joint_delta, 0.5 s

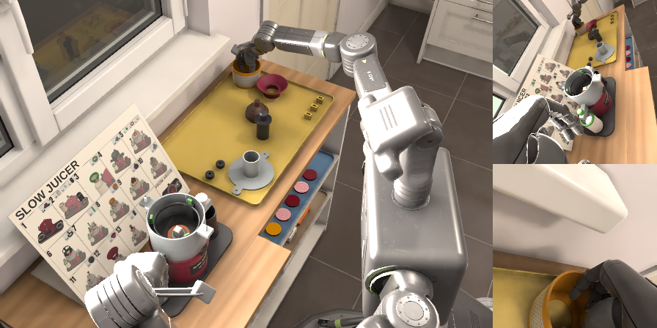R joints 110 81 -119 58 77 -47 39, 444 -764 847, 0 -1 -100, 60 -80 0, 23, tips 15 20 124, 19 71 125, 7 43 74, -10 40 66, -22 39 60. L joints 102 49 -48 81 114 -107 -32, 460 259 1154, 0 0 -100, -20 98 0, 32, tips 15 -23 124, 24 -70 125, 6 -70 125, -10 -40 66, -22 -39 59. Torso joints 221. Base. Camera 261 667 1957, 8 -67 -74, -99 -13 0

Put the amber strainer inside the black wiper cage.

R570546566503492413375524t498483499i500514500r500500500l501500500 L500501500500500500499501t500500500i500500500r500500500l501500499 B500500500
